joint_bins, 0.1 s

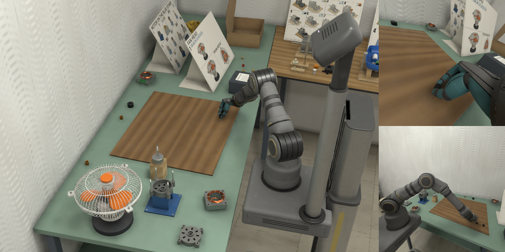R joints 58 51 -10 87 86 29 -68, 379 -465 23, 37 22 -90, 50 -87 0, 6, tips 12 24 104, 13 50 106, 5 36 63. Torso joints 534. Base. Camera 58 1351 1297, 20 -78 -59, -97 -25 -1

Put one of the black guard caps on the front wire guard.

128 128 128 128 128 128 128 0 129 131 127 129 125 127 128 128 127 128 128 128 128
